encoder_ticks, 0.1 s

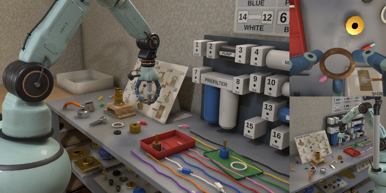R joints -2 25 101 0 45 -52, 485 17 160, 1 1 -100, 59 81 1, 51, tips 0 -34 146, 29 16 146, -29 17 146. Torso joints 270. Base. Camera -345 -907 547, 63 72 -29, 75 -66 -1
2028,2335,3198,2052,2562,1452,51,0,-34,146,29,16,146,-29,17,146,270,0,0,2048

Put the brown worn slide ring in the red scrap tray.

2100,2339,3229,2060,2526,1380,36,0,-25,144,17,10,143,-18,10,143,270,0,0,2048
